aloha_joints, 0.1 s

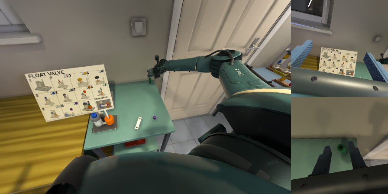R joints 84 53 -108 70 -118 30 46, 663 -422 85, 69 -8 -72, -11 -99 0, 36. L joints 30 67 58 131 -78 90 20, 285 355 565, 92 -39 -7, -39 -92 -1, 110. Torso joints 404. Base. Head -30 45. Camera 99 -41 534, 61 -35 -71, -50 -86 0
[0.516, 1.165, 1.016, 2.282, -1.370, 1.568, 0.347, 1.00, 1.464, 0.926, -1.889, 1.220, -2.060, 0.522, 0.805, 0.33, 0.404, 0.000, 0.000, 0.000, -0.528, 0.793]

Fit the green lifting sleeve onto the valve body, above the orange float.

[0.515, 1.165, 1.014, 2.282, -1.371, 1.567, 0.347, 1.00, 1.428, 0.890, -1.886, 1.155, -2.053, 0.484, 0.794, 0.33, 0.404, 0.000, 0.000, 0.000, -0.526, 0.791]
